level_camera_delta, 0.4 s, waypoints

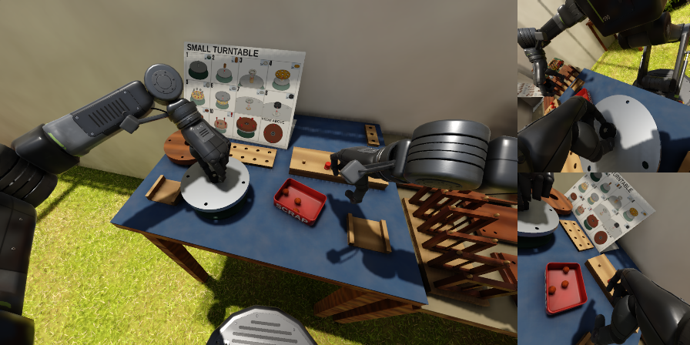R 187 362 268, 0 100 1, -20 -1 98, 29, tips 16 17 107, 16 77 107, 6 44 74, -10 40 66, -22 39 60. L -121 373 315, 0 100 0, -81 0 59, 15, tips 16 -27 124, 14 -70 125, 7 -45 63, -10 -42 56, -22 -42 51. Base. Head 6 40. Camera 465, -1 76 65, 100 2 0

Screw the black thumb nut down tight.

R499500500500500500501t500499500i500500500m500500500r500500500l500500500 L499500500500410500509t500507500i500492500m500501503r500501502l500500502 B500500500
